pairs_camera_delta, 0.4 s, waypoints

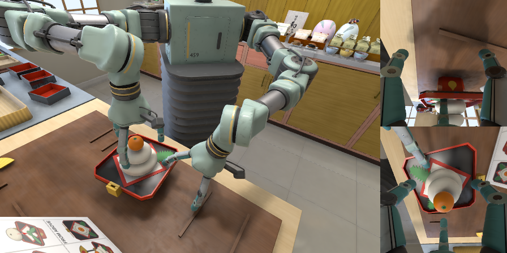R -144 46 498, -5 78 63, -92 21 -34, 120, tips 0 -67 147, 58 34 147, -59 35 147. L 1 146 541, -40 62 67, 14 76 -63, 142, tips 0 82 147, 71 -41 147, -72 -42 146. Base. Camera 515, 5 -77 -63

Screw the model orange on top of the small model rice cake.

R: position x=-3 y=+42 z=+34 grip=+1 thumb thumb_x=+0 thumb_y=+0 thumb_z=+1 index index_x=+1 index_y=+1 index_z=+0 middle middle_x=-1 middle_y=+1 middle_z=+0 | L: position x=+0 y=+1 z=+1 rotation rx=-0.1 ry=+0.3 rz=-0.4 middle middle_x=+5 middle_y=+3 middle_z=+2 | base forward=+0 left=+0 turn_left=+0.0
